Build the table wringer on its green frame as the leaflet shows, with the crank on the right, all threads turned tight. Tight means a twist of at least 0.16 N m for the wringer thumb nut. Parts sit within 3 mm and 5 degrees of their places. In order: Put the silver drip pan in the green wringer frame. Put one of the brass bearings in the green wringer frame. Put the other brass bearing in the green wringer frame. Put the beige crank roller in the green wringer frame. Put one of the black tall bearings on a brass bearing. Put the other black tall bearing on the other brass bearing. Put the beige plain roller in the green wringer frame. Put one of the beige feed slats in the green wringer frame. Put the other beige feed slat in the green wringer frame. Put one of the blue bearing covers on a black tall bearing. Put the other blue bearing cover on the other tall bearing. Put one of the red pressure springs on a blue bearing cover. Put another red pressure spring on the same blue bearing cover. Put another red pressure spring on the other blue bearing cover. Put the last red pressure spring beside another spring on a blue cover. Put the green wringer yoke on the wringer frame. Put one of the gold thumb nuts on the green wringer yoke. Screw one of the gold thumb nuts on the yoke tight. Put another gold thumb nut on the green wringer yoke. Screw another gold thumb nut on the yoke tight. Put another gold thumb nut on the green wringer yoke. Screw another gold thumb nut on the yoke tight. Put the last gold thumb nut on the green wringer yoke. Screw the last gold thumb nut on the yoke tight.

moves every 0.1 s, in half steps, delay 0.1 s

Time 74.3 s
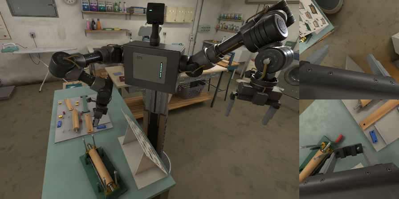C531 R418665440469595499496499600071e396560423 L590581354500600500594500465110e619502410

R533472415498438499500
R535486414498436501500
R538496409500434500500
R540498403500428500500
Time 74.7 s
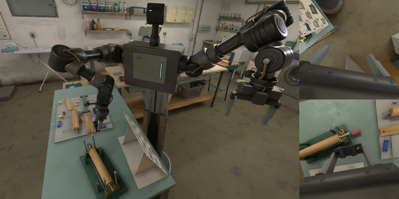C531 R426657420474595484448500586071e398554422 L590581355500600500594500465110e619502410

R543500400499426498500
R543500400498424499500
R544498401498424499500
R544498401498424499500
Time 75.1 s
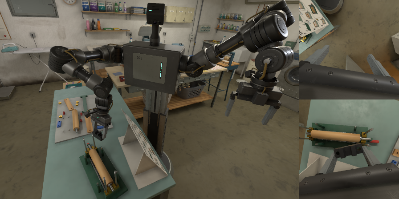C531 R434657401484595474414499551071e396556423 L590581354500600500594500465110e619502410

R544498401498424499500
R546500401499424498500
R545500405499424498500
R545500405499424498500e526504484
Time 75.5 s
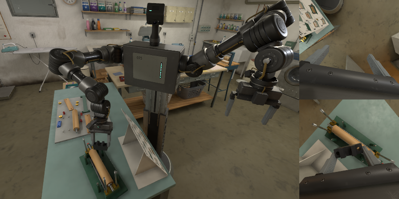C531 R441657384497595469400500508071e395558423 L590581354500600500594500465110e619502410

R544498408498426499500e537502478
R541496415498432499500e550504473
R533498434498446499500e547506476
R524500453498462501500
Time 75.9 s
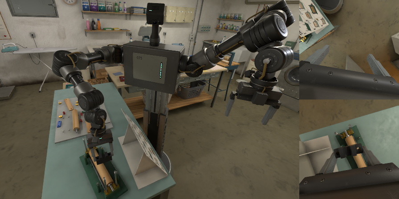C531 R451657363514595473412500453071e403559419 L590581354500600500594500465110e619502410

R512500476498480501500
hold
R498498501
hold
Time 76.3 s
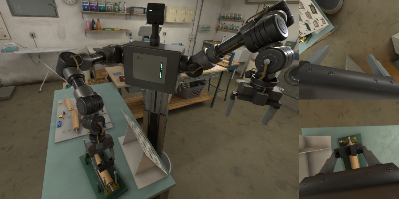C531 R454657357519595475421499438071e408560417 L590581354500600500594500465110e619502410

hold
R512500484
R524500470
R530506466
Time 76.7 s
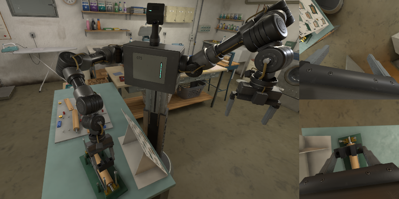C531 R454657356519595475421500439071e408560416 L590581354500600500594500465110e619502410

R522514475
R509524487
R501528496499500498500
R498524501
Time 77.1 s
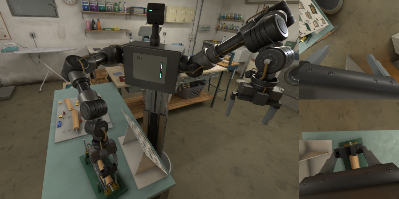C531 R459659351519595475421500439071e415563413 L590581354500600500594500465110e619502410

R499520502
hold
R500504500
hold
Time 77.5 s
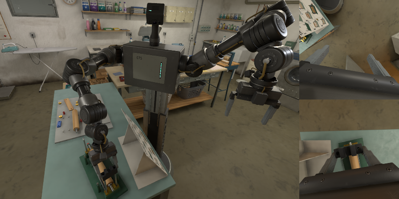C531 R459664351520595475421500439071e415566413 L589581354500600500594500465110e619502410

hold
hold
R498522501
R500548500
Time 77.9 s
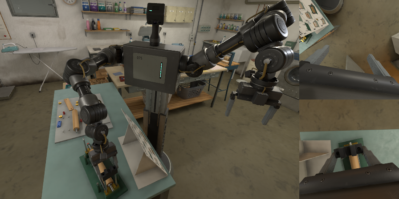C531 R459664351519595475421500439071e415567413 L590581354500600500594500465110e619502410

R500574500
R500586500
R500586500
R500580500
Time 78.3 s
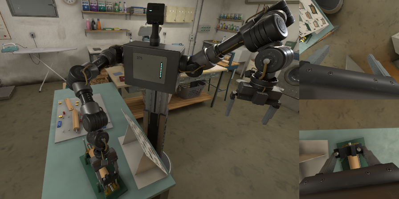C531 R459674351520595475421500438071e418576413 L590581355500600500594500465110e619502410

R500562500
R501540502
R501518502
R500506500
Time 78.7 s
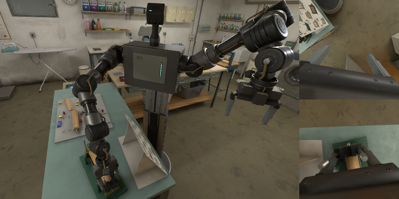C531 R459689350519595475421500439071e422586413 L590581354500600500594500465110e619502410

hold
hold
R500500500500500500510
R500500500500500500509
hold
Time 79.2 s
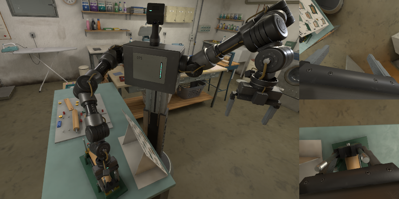C531 R459689350520595475421500439071e422587413 L590581354500600500594500465110e619502410

hold
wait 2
R500472500
R500440500
R498398501
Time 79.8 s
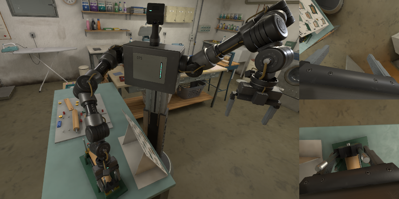C531 R459688350520595476421500439080e422586413 L590581354500600500594500465110e619502410

R497380503500500500460
R490386509500502500460
R480410516500508500460e462424511
R463442530500530500464
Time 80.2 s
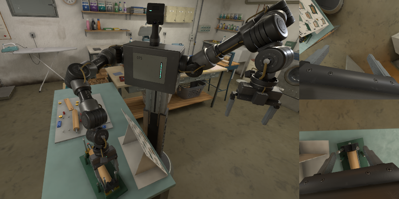C531 R459670350519595475421500439078e415570413 L590581354500600500594500465110e619502410

R447468541500552500500
R431488556502570499500
R419496564500576500500
R415502573500578500500
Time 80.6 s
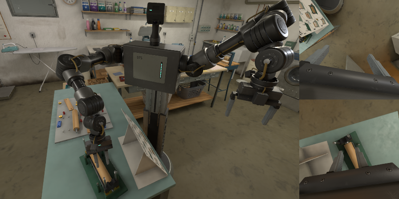C531 R449659358511595470406500465034e404563418 L590581354500600500594500465110e619502410

R418502581500578500500e445500533
R419504591500580500500e453496531
R418504602500580500500e453496533
R420504611501578502500e459498531
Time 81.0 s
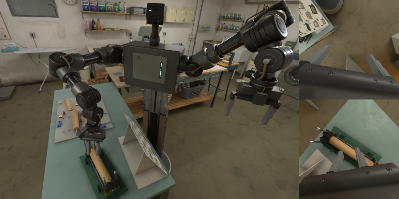C531 R435659372496595468401500511034e392562425 L590581354500600500594500465110e619502410

R423502619501578502500e463496530
R426504622501580502500e471498523
R428502624501580502500e479484519
R434506630502576501500e486476515
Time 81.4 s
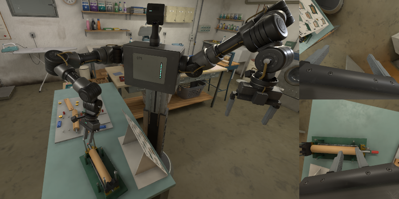C531 R418659396479594474424501566034e384562431 L590581354500600500594500465110e619502410

R440508635502574501500e482484518
R445518639502570501500e480506518
R452532640502566501500
R456544638502562501500
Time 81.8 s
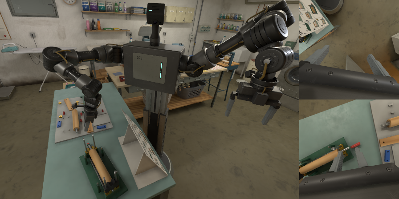C531 R406661422469594487465501594034e380560435 L590581354500600500594500465110e619502410

R458552640502562501500
R462554639502560501500
R467552635502558501500
R472550636502556501500e463558557
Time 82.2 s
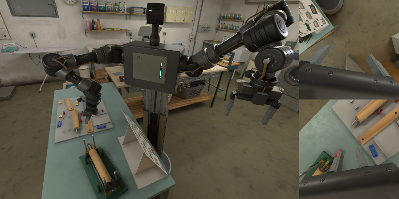C531 R399669446466594500501501600034e373570442 L590581354500600500594500465110e619502410

R474548637501552502500e460560570
R477546638501550502500e449560595
R477546640502552499500
R478546636502552499500e442544655
